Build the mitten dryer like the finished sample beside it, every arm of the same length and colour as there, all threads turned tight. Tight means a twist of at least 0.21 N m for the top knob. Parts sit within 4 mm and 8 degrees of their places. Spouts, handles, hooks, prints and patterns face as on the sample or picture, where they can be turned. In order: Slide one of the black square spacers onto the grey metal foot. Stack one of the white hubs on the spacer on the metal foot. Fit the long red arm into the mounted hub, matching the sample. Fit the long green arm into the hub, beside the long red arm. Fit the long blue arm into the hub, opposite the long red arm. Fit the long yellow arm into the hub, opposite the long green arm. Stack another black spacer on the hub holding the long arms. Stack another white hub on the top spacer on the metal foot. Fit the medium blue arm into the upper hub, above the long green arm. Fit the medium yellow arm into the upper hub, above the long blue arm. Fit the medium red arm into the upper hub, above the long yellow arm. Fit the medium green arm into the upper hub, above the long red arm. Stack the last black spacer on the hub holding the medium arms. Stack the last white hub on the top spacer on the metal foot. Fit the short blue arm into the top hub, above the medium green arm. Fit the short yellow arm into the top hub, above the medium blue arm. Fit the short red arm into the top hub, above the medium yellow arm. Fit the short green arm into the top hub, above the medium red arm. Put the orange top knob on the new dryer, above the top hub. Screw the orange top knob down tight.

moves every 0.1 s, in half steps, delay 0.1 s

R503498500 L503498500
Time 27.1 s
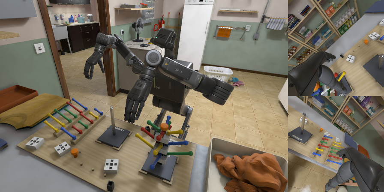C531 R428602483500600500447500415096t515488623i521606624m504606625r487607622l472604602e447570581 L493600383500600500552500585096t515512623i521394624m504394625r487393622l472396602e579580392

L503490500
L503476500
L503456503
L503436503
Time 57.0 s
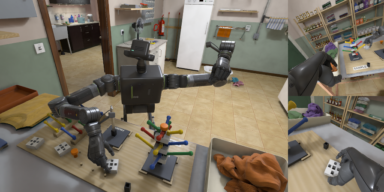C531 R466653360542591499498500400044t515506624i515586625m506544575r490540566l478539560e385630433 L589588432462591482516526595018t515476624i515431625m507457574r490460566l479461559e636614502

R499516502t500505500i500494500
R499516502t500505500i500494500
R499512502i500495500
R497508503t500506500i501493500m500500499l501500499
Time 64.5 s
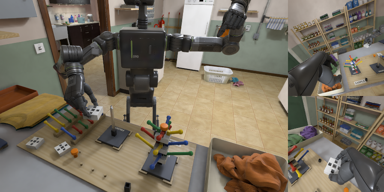C531 R450589371542591494486500401032t516514624i514578625m506544565r490540558l479538554e395581458 L582529426460591486528526592018t515476624i515431625m507457574r490460566l479461559e636554493

B480519426
B480519426
B481518429
B483516436
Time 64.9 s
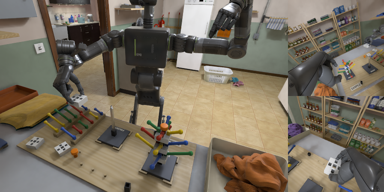C531 R429589393540591485465500406032t516514624i514578625m506544565r490540558l479538554e393581490 L569529419458591495547526584018t515476624i515431625m507457574r490460566l479461559e636554472

B485514446
B489510460
B493506473
B497503488
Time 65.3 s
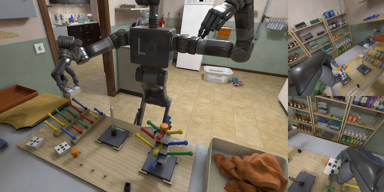C531 R416589413537591479450500413032t516514624i514578625m506544565r490540558l479538554e396581514 L559529415458591502560526575018t515476624i515431625m507457574r490460566l479461559e632554457

hold
hold
hold
hold
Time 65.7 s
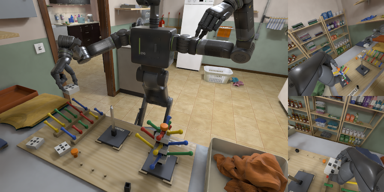C531 R414589415536591478448500414032t516514624i514578625m506544565r490540558l479538554e397581517 L557529414458591503562526574018t515476624i515431625m507457574r490460566l479461559e632554455

hold
R513498500
R528502497500498500500
R553508492500496500500
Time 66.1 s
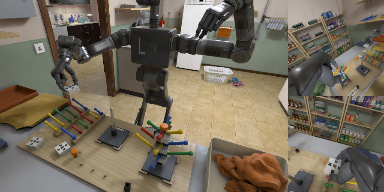C531 R415589415536591478448500414032t516514624i514578625m506544565r490540558l479538554e397581516 L557529415458591503562526574018t515476624i515431625m507457574r490460566l479461559e632554455

R577512488500494500500
R601516482500494500500
R613516479500494500500
R619518479500492500500
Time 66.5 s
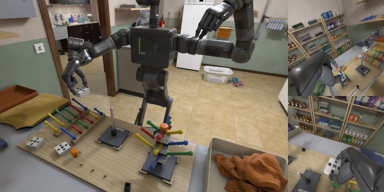C531 R430592412537591480451500413032t516514624i514578625m506544565r490540558l479538554e401584511 L557529414458591503562526574018t515476624i515431625m507457574r490460566l479461559e632554455

R615518481498492499500
R602520483498492499500
R584522486e535510467
R559524492500496500500
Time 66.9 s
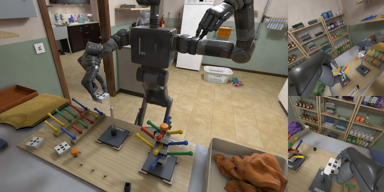C531 R453596408538591482456500410032t516514624i514578625m506544565r490540558l479538554e410587501 L557529414458591503562526574018t515476624i515431625m507457574r490460566l479461559e632554455

R537524496
R516520500
R503512503
R497504503
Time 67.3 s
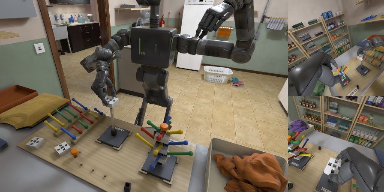C531 R462602406538591483458500409032t516514624i514578625m506544565r490540558l479538554e414589499 L557529414458591503562526574018t515476624i515431625m507457574r490460566l479461559e632554455

hold
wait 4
R497496503
hold
hold
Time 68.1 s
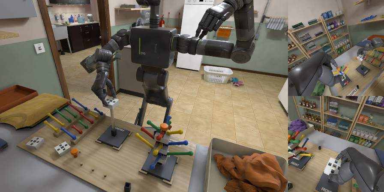C531 R462602406539591482458500409032t516514624i514578625m506544565r490540558l479538554e414590499 L557529414458591503562526574018t515476624i515431625m507457574r490460566l479461559e632554455

hold
R497500503
R498500506497498500500
R498504509497496500500
R497506510497496500500
R498510509498496499500
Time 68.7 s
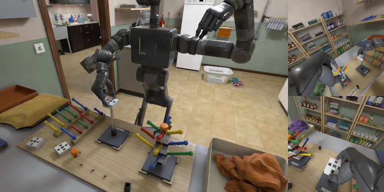C531 R462603407539590482459499409032t516514624i514578625m506544565r490540558l479538554e414591500 L557529414458591503562526574018t515476624i515431625m507457574r490460566l479461559e632554455

R499514507
R499518504500498500500
R499520504
R497524503
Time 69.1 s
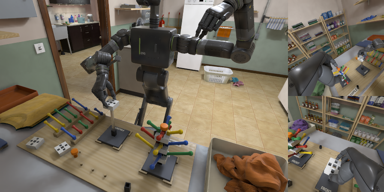C531 R462606407539590482461499408032t516514624i514578625m506544565r490540558l479538554e413593502 L557529414458591503562526574018t515476624i515431625m507457574r490460566l479461559e632554455

R497532503
R497546503
R499556502
R499566502
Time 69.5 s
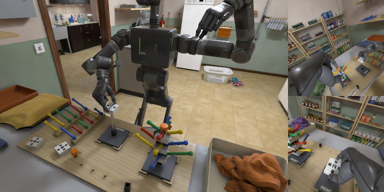C531 R462613408539590482461499408032t516514624i514578625m506544565r490540558l479538554e414596504 L557529414458591503562526574018t515476624i515431625m507457574r490460566l479461559e632554455

R499568502
R499570502e507526516
R499570502e507524516
R499568502e509524515
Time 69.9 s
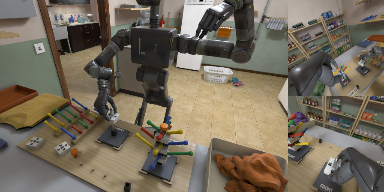C531 R462627408539590483461499408032t516514624i514578625m506544565r490540558l479538554e415602507 L557529415458591503562526574018t515476624i515431625m507457574r490460566l479461559e632554455

R499560502e511522512
R499548502
R499534502
R499520502
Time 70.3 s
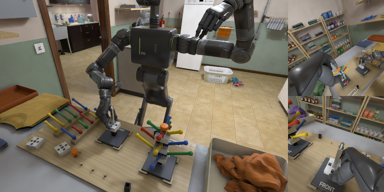C531 R462640408539590483461499408032t516514624i514578625m506544565r490540558l479538554e417606510 L557529415458591503562526574018t515476624i515431625m507457574r490460566l479461559e632554455

R499510502
hold
hold
hold
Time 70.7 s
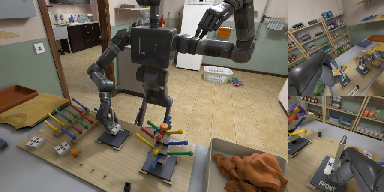C531 R462644408539590482461499408032t516514624i514578625m506544565r490540558l479538554e418607510 L557529415458591503562526574018t515476624i515431625m507457574r490460566l479461559e632554455

R499498502t501522496i503478496
R499500502t500499500i500499500
Ri500501500
Rt500499500i500502500
R499498502t500499500i500502500
R499496502t500499500i500502500
R497492503t499492499i500508500m500500503r500500502l500500502
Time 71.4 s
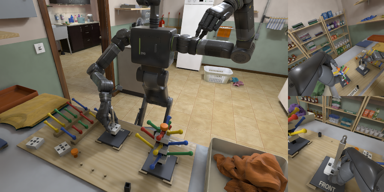C531 R462644407539590482461499408036t516511624i514581625m506544565r490540558l479538554e418608510 L557529415458591503562526574018t515476624i515431625m507457574r490460566l479461559e632554455

R496486505m500500506r500500504l500500503
R491478505t499496500i501504500m500500506r500499504
R486470507m500500506
R480462509t500502501r500500502l500500501
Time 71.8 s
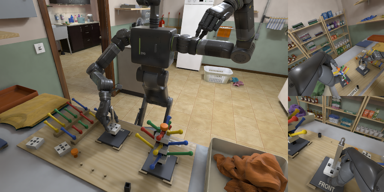C531 R461642408539590482461499408047t515504624i514588625m506544570r491540562l479538557e417607510 L557529414458591503562526574018t515476624i515431625m507457574r490460566l479461559e632554455

R475462511r500500502l500500501
R480468512m500500501l500500501
R484480510t500501500r500500502l500500501
R492488506l500501501
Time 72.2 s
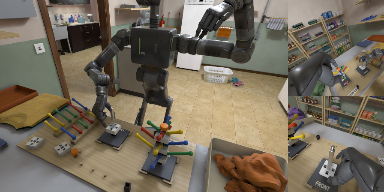C531 R457635409539590482461499408044t515506625i515587625m506543574r491539564l479538558e414604512 L557529415458591503562526574018t515476624i515431625m507457574r490460566l479461559e632554455

hold
R499498502r499501501l500501501
hold
hold
hold
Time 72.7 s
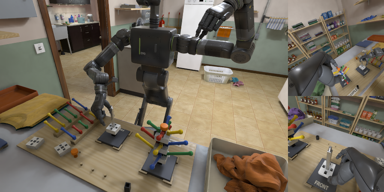C531 R456634410539590482461499408044t515506625i515587625m506543574r490540566l478539559e413604512 L557529414458591503562526574018t515476624i515431625m507457574r490460566l479461559e632554455

R490498510499500502500t500501500i500496500 L497510503500498500500
R476498519500502503500t500507500i500491500 L498524506500496500500
R458498535503502505500t500511500i500487500 L499550507500494500500
R442496551504502508500t500510500i500488500e460484545 L498570509500490500500
R425498565505504509500t500509500i500489500e450478560 L498592509500488500500
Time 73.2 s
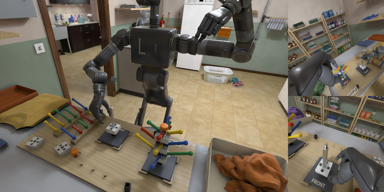C531 R452634413537591483460499408034t515512625i515579625m506543574r490540566l478539559e410603516 L557534415458591502560526576018t515476624i515431625m507457574r490460566l479461559e636555461

R415498572505504509500t500509500i500495500 L498604512500486500500
R410498574507504511500t500501500i500499500 L498612512500484500500
R410498574507504511500t500508498i501489498m500500499r500500499l500500499 L498612509500484500500
R410502574507506511500t500501500i500498500m500500501r501500500l501500500 L499612504498484499500
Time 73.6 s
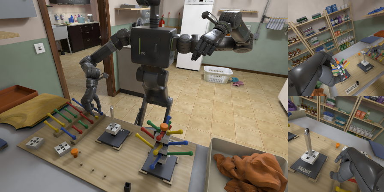C531 R435633427530594485458499409020t515522625i515570625m506543574r490540566l478539559e400599529 L557555416458591498552526581018t515476624i515431625m507457574r490460566l479461559e646547482

R413506571507504511500t501507499i501494499m500500501 L497608503499486502500e505480538
R414514569507504511500t502520495i503484495m500500498r500500498l500500498 L496600505499486502500e504484524
R417522566507504511500t500501500i499500500m500501500r499500500l500500501 L498584506500488500500e499492507
R426534558505504509500i498507501l500500501 L499560504500492500500e497492500
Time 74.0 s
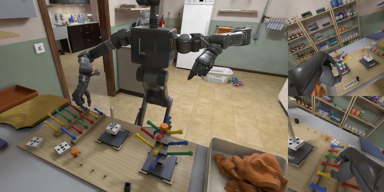C531 R417635442522597488455499411008t516530623i517561624m506543574r491540565l479539559e393592545 L556578417458590493543526586018t515476624i515431625m507457574r490460566l479461559e647542491

R441540547505504507500i498513503m500500502 L499536502500496500500
R459542531503502505500r500500501 L498518499
R475540518 L498506499
R489530507502500501500
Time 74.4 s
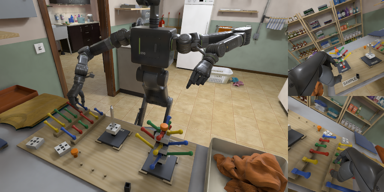C531 R404642452516598491453499412015t515526624i515568625m506544575r490540566l479539560e391589555 L556587418458590492540526588018t515476624i515431625m507457574r490460566l479461559e647541491

R497518500
R501508498
hold
R500500500
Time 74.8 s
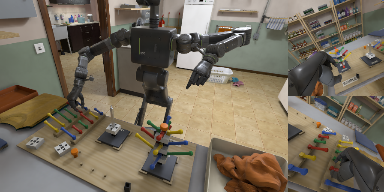C531 R402647453516598491453500412015t515526624i515568625m506544575r490540566l479539560e392590556 L556587418458591492540526588018t515476624i515431625m507457574r490460566l479461559e647541491

hold
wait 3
R500500497 L498500496
hold
R500500497
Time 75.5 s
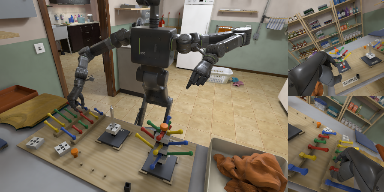C531 R403647453516598491453500412015t515526624i515568625m506544575r490540566l479539560e392590556 L556587417458591492540526588018t515476624i515431625m507457574r490460566l479461559e647541491

hold
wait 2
R500504500t500505500i500496500
R499508502
R499516502501500498500i500496500
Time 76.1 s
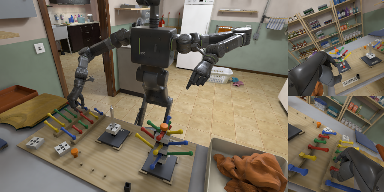C531 R403648453516598491453500412012t515528624i516567625m506544575r490540566l479539560e392590556 L556587417458591492540526588018t515476624i515431625m507457574r490460566l479461559e647541491

R499518502503502500500t500504500i500496500
R500518503i500496500
R499512502501500498500t500503500i500496500
Rt499503500i500495500
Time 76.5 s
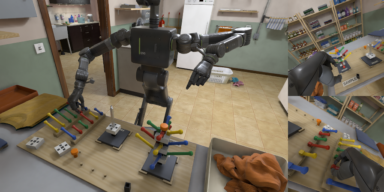C531 R403651453516598493452501412005t515532624i516562625m506543575r490540566l479539560e392592555 L556587417458591492540526588018t515476624i515431625m507457574r490460566l479461559e647541491

Rt499503500i500495500
R500500500t500499500i500499500
Rt502514496i503486495m500500498r500500498l500500499
Rt503528488i505473487m500500497r500500497l500500497
